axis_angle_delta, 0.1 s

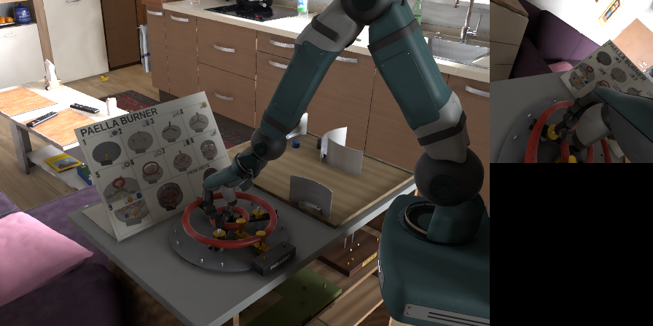R 519 -82 112, 0 0 -100, 98 -21 0, 14, tips 15 31 124, 24 61 126, 7 60 125. Base. Camera 204 828 751, 24 -85 -46, -96 -27 1

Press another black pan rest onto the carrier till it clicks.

position: 0.0 0.0 -0.5; rotation: -0.77 0.21 -0.61 0.1; gripper: 0.0; thumb: 0.1 1.2 -0.3; index: -0.2 -0.8 -0.3; middle: 0.0 -0.4 -0.1
base: 0.0 0.0 0.0
